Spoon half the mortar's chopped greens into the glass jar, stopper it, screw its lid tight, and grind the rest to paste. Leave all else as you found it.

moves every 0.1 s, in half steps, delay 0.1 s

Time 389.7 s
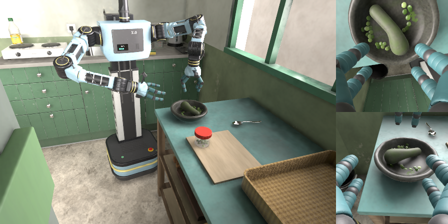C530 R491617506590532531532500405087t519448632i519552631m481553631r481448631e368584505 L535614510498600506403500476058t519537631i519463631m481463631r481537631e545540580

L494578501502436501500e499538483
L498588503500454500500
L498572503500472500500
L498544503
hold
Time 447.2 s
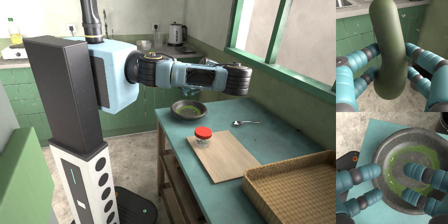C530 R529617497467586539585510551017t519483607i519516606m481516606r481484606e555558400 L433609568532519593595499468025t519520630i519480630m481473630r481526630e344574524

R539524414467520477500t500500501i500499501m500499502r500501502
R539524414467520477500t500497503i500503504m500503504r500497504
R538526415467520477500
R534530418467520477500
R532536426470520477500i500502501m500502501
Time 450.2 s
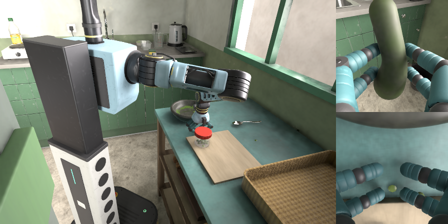C530 R543658467498600507597500526017t519483609i519517609m481517609r481483609e554563399 L433609567532519593595499468025t519520630i519480630m481473630r481526630e344574524

R498510499
hold
R499498497
Rm500500501
hold
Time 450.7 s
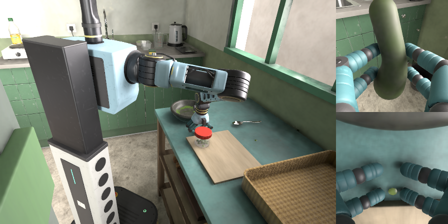C530 R543658467498600507597500526017t519483609i519517609m481517609r481483609e554563399 L433609568532519593595499468025t519520630i519480630m481473630r481526630e344574524

hold
hold
hold
Rt500501499i500498499m500498499r500502499
Rt500506496i500491494m500490494r500509494
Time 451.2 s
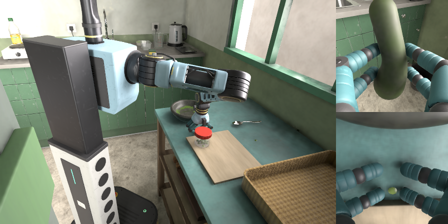C530 R543658467498600507597500526017t519483609i519517609m481517609r481483609e554563399 L433609567532519593595499468025t519520630i519480630m481473630r481526630e344574524

Rt500512491i500483487m500483487r500517487
Rt500514488i500480482m500480482r500520482
Rt500499504i500504505m500504505r500497505
R497500498r500493508
Rt500501504i500502508m500502507r500498507
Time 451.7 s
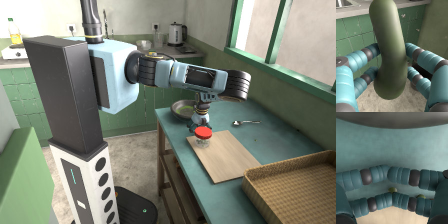C530 R543658467498600507597500526000t519491606i519505603m481507604r481493604e554563399 L433609568532519593595499468025t519520630i519480630m481473630r481526630e344574524

Ri500499504
Rt500504500i500497501m500497501r500503501
Rt500505500i500496500m500495500r500505500
R499500497t500505500i500495500m500495500r500505500
Rt500505500i500495500m500496501r500505500
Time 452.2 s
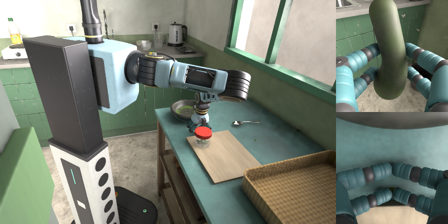C530 R543658467498600507597500526000t519494610i519507609m481506608r481493609e554563399 L433609568532519593595499468025t519520630i519480630m481473630r481526630e344574524

Rt500505499i500494499m500495500r500505500
Rt500505498m500494499r500506499
Rt500503497i500495496m500497498r500503498
R501502498t500508492i500488489m500490491r500510491
R501500498t500513487i500481481m500483483r500518483
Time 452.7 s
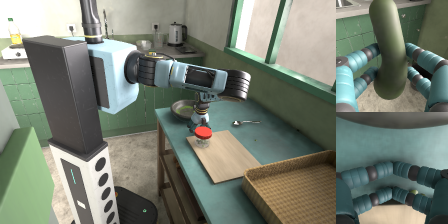C530 R543658467498600507597500526000t519495611i519506612m481506610r481494610e554563399 L433609568532519593595499468025t519520630i519480630m481473630r481526630e344574524

Rt500517483i500477474m500478476r500522476
Rt500506493i500488489m500489491r500511490
Rt500504495i500491491m500492493r500508492
Rt500503495i500492492m500493493r500507493
Rt500505494i500491490m500491491r500509490
